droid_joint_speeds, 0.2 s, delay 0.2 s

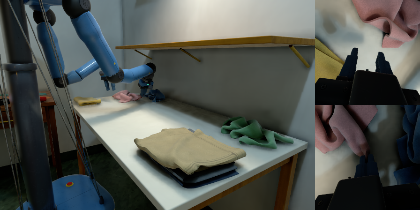R joints -11 27 72 27 -87 -66, 609 -7 59, 10 49 -87, 98 -20 0, 4. L joints -8 2 120 0 -112 32, 450 161 98, 16 -3 -99, 40 -91 9, 40. Torso joints 662. Base. Camera -328 -1122 350, 68 69 -25, 72 -70 0

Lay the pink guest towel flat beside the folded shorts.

[0.00, 0.00, 0.00, 0.00, 0.00, 0.00, 1.00, -0.21, 0.22, -0.41, -0.03, 0.08, 0.47, 0.58, 0.000, 0.000, 0.000, 0.00]
